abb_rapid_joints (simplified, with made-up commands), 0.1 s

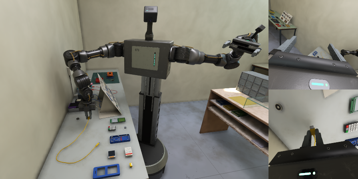R joints 85 39 -115 102 -63 -11 123, 481 -297 84, 1 -2 -100, -48 88 -2, 15. L joints 109 120 -64 126 -40 27 -65, 350 519 612, 91 -41 -11, -38 -90 20, 110. Torso joints 855. Base. Camera 1130 327 696, -84 -34 -41, -39 92 2
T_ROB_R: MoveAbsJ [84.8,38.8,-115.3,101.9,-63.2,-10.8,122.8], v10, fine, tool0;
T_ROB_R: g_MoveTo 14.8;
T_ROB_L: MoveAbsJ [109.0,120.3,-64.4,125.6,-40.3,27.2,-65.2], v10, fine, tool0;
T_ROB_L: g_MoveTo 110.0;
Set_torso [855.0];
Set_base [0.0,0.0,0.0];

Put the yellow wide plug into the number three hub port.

T_ROB_R: MoveAbsJ [86.5,47.1,-116.2,112.9,-63.3,-14.0,115.3], v500, fine, tool0;
T_ROB_R: g_MoveTo 0.0;
T_ROB_L: MoveAbsJ [109.0,120.4,-64.3,125.7,-40.4,27.2,-65.1], v10, fine, tool0;
